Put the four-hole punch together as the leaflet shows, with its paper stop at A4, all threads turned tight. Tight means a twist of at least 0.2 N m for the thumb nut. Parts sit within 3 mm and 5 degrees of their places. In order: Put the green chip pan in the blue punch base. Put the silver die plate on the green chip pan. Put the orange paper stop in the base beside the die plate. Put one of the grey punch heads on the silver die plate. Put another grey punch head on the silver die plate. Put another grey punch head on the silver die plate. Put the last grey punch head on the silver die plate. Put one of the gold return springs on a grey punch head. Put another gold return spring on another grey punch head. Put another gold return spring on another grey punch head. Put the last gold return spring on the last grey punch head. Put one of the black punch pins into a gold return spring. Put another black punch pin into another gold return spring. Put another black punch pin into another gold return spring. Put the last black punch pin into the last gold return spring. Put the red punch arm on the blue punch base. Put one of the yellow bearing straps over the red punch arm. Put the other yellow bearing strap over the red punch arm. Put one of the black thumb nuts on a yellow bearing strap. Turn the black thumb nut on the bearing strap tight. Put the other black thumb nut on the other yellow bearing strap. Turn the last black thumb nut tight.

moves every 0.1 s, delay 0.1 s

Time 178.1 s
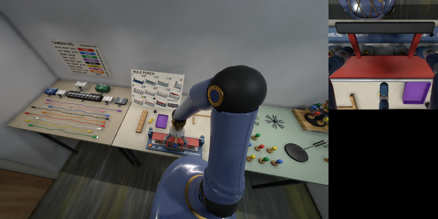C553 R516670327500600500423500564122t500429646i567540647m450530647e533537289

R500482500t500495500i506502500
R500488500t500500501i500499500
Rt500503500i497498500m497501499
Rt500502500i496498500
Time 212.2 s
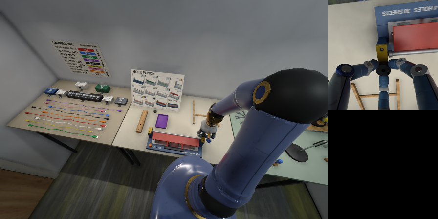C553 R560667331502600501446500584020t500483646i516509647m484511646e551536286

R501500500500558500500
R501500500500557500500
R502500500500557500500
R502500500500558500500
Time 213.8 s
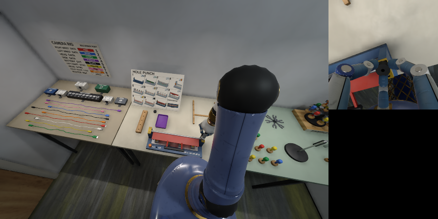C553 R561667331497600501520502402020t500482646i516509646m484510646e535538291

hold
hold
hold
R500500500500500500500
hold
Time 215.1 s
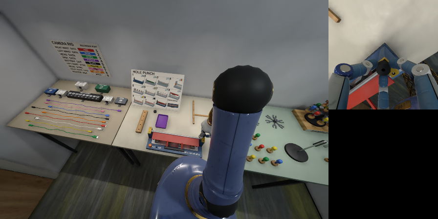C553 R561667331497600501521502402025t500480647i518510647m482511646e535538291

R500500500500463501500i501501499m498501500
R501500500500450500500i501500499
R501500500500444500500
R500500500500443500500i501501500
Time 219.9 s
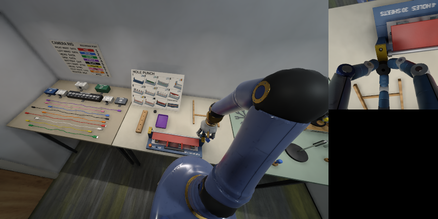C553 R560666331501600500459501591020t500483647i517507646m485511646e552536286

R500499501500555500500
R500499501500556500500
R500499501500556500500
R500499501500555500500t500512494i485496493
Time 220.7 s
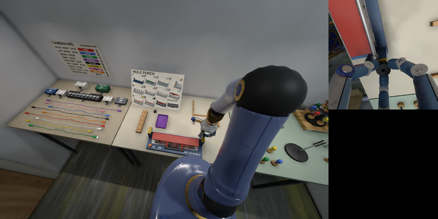C553 R560667331499600498594502534020t500483646i516508646m484511647e545537289

R500499500500555501500
R500499500500555500500
R500499499499555500500
R500499499499555500500
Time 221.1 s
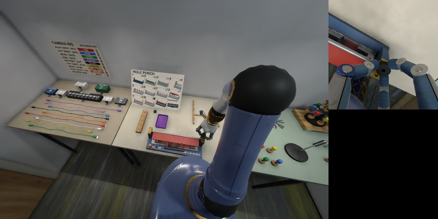C553 R560667331497600499593503464020t500483646i516509646m485511647e541537289

R499499499500555500500
R499499499500555500500
R499499499500555500500
R499499499499551500500
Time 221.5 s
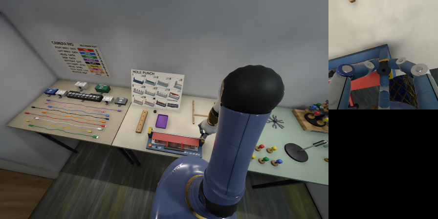C553 R561667331497600502528502404020t500483646i516509646m485511646e537538290

R498499499499532500500
R498499500500512500500i484496493
hold
hold
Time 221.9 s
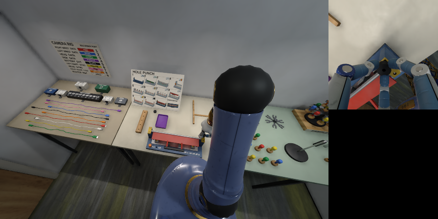C553 R561667331497600502508502400020t500483646i517509646m485512646e535538290

R500500500500500500500
hold
hold
hold
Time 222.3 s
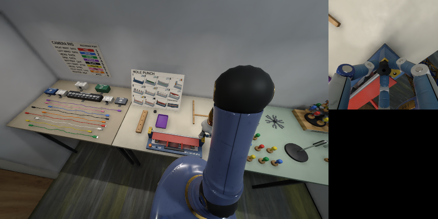C553 R561667331498600502508502400020t500484646i516509646m485511646e535538291

R500500500500500500500
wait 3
R499499500500498500500t500508496i489497495m510492494
R498499499500497500500t500502499i497499499m503498499
R498499499500496500500t500499500i501500500m499500500
R498499499500494501500t500499500i501501500m499501500
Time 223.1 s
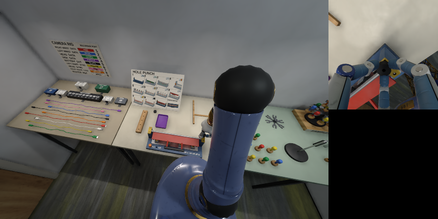C553 R561667331498600502511502401022t500482646i517509646m484512647e535538290

R499499500500487501500t500499500i501501500m498501500
R500500500500478500500t500498500i501501500m498502500
R500500500500463500500t500497499i501501499m498502500
R500500500500450500500m498501500
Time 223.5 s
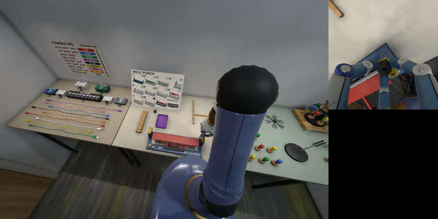C553 R560667331497600501536502407027t500480646i519511647m482513647e537537290

R501500500500444500500t500499500
R501499500500443500500
R500499500500443500500
R500500500500443500500t500499501m499499500
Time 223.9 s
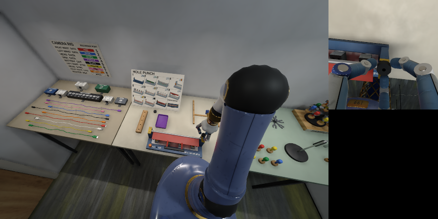C553 R560666331497600498593502463029t500478646i520512646m481514647e542537290

R500500500500443500500i500500501
R500500500500443500500t500499500m499499500
R500500500500442500500m500499500
R500500500499443501500t500499500
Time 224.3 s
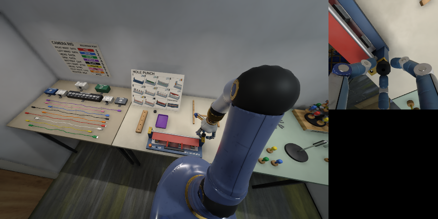C553 R560667331500600497589502546030t500477647i520512647m480512647e545537289

R500500500499443500500
R500500500500442500500
R500499499500442500500
R501499499499443500500
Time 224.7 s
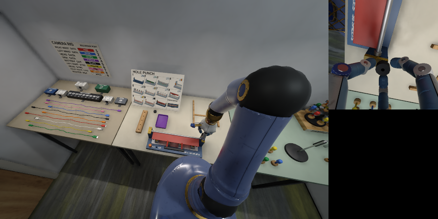C553 R560667331503600498513502599031t500477647i520512647m480512647e548536287

R500500500499443500500
R500500500500443501500
R500500500500443501500
R500500500500443500500
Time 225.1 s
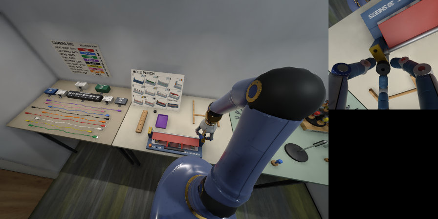C553 R560666331503600500442502582031t500477647i520512647m480512647e552536285

R500500500500443500500
R500500499499443500500
R501500499499442500500
R501500500500442500500
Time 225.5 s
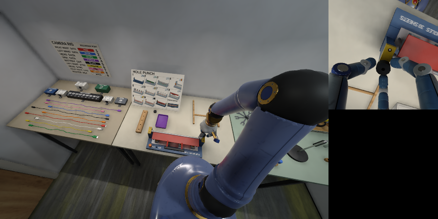C553 R560667331502600502400502499031t500477647i520512647m480512647e557536284

R501500500500443500500
R500500500500443500500
R500500500499442501500
R500500499499446501500
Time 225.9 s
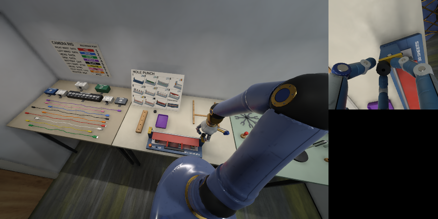C553 R560667331500600503435502424031t500477647i520512647m480512647e563537282

R501500500500466500500
hold
hold
hold
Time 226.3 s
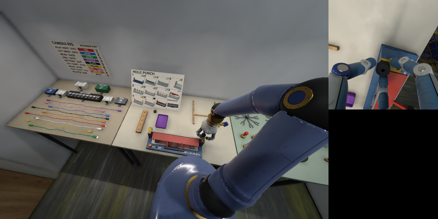C553 R560667331499600503460502408031t500477647i520512647m480512647e566538281

Rt500503500i497498500m503498500
R499499500500502500500t500506500i495497500m504497500
R499499500500503500500m505497500
R499500500500503500500i495497500m505497500
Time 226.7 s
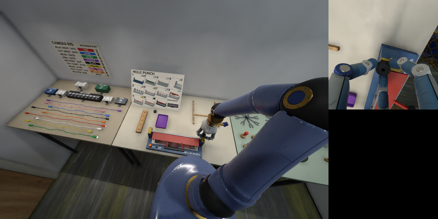C553 R560666331499600503458502409024t500480647i517510647m483510647e566538281

R500500500500506500500t500503498i496498498m503498498
R500500500500512500500t500508496i490495495m508495495
R500500500500524501500t500513494i485492491m513492492
R499500500500537501500t500513494i484491491m515491492
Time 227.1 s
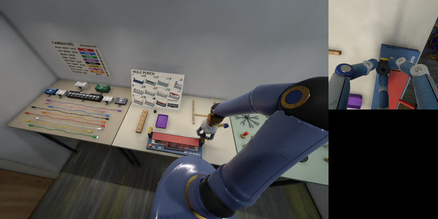C553 R560667331499600503441502420021t500481647i516509647m484510646e564537282

R499499500500546500500i484492491m514491492
R499499500500552500500
R499499501500555500500
R499499501499556500500
